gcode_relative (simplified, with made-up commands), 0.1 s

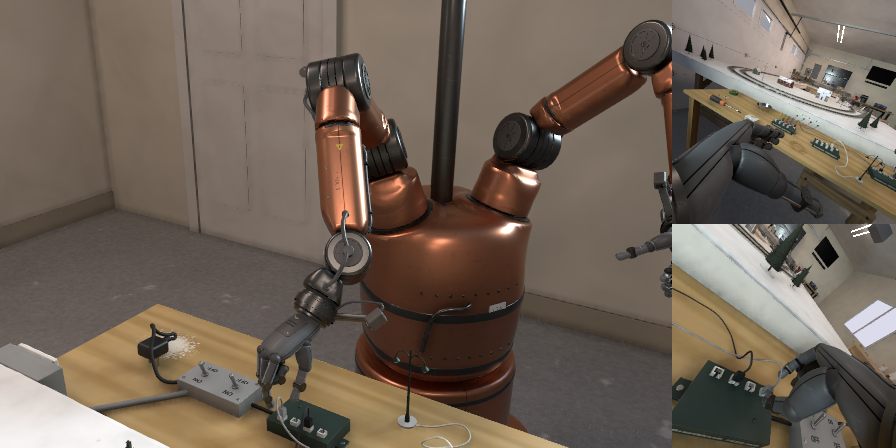R 560 -462 813, 17 -13 -98, 41 -89 19, 16, tips 13 19 104, 13 59 104, 5 36 61, -8 34 55. L 523 114 936, 5 -94 -35, -100 -4 -3, 81, tips 13 10 103, 18 -89 104, 3 -89 105, -11 -90 102. Camera 1307 -566 1358, -91 22 -36, 23 97 0

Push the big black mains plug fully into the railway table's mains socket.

T1 G91 G1 X-0.6 Y0.0 Z8.5 A0.0 B0.0 C0.0 S15.6
